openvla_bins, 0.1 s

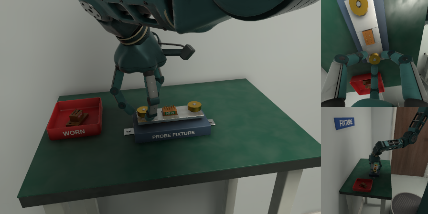R -36 2 557, 4 88 48, -57 41 -71, 39, tips 0 -28 152, 24 14 153, -24 14 153. Base. Camera 326, -4 -88 -48

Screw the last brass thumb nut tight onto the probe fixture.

128 128 129 127 98 111 69 128 128 128 128 128 128 128 128 128 128 128 128
